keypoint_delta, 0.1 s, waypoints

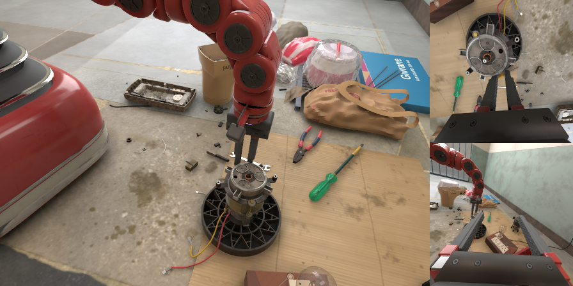R -111 183 -1, 76 7 65, 65 -21 -73, 80. L 73 427 376, 0 100 0, -95 0 33, 15. Camera 572, 2 70 71, 100 -2 0

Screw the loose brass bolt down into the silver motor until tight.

R500500500 L500500499496500501504500498
